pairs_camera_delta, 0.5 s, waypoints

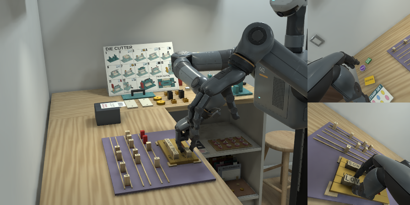R 118 165 1380, 2 96 29, -100 0 8, 7, tips 16 29 124, 25 62 125, 6 44 67, -13 42 59. L 153 39 959, 4 95 31, 96 -12 24, 96, tips 17 13 122, 29 -106 123, 6 -107 125, -18 -107 121. Camera 1449, -4 -95 -31

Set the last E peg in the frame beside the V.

R: position x=-1 y=-5 z=-2 grip=+5 thumb thumb_x=+1 thumb_y=-3 thumb_z=+0 index index_x=+0 index_y=+5 index_z=+0 middle middle_x=+0 middle_y=+0 middle_z=+6 ring ring_x=+0 ring_y=-1 ring_z=+5 | L: position x=+0 y=+0 z=+0
